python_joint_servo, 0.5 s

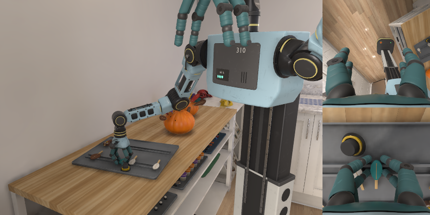R joints -10 34 11 81 36 -79 37, 342 -484 20, 0 0 -100, 62 -78 0, 17, tips 19 -17 131, 19 17 131, -19 22 131, -19 -21 132. L joints 151 40 -126 85 -48 102 -54, 449 239 594, 0 0 -100, 0 -100 0, 112, tips 19 66 131, 19 -66 131, -19 -66 131, -19 66 131. Torso joints 897. Base. Camera 762 583 587, -51 -82 -25, -85 53 -1
right.servo_j([-0.169, 0.595, 0.193, 1.415, 0.624, -1.384, 0.649])
right.gripper.move(0.017)
right.move_thumb(0.019, -0.017, 0.131)
right.move_index(0.019, 0.017, 0.131)
right.move_middle(-0.019, 0.022, 0.131)
right.move_ring(-0.019, -0.021, 0.132)
left.servo_j([2.627, 0.690, -2.206, 1.491, -0.834, 1.779, -0.950])
left.gripper.move(0.112)
left.move_thumb(0.019, 0.066, 0.131)
left.move_index(0.019, -0.066, 0.131)
left.move_middle(-0.019, -0.066, 0.131)
left.move_ring(-0.019, 0.066, 0.131)
torso.move(0.897)
base.move(0.000, 0.000, 0.000)

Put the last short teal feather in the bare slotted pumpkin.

right.gripper.move(0.002)
right.move_thumb(0.019, -0.009, 0.131)
right.move_index(0.019, 0.007, 0.131)
right.move_ring(-0.019, -0.020, 0.131)
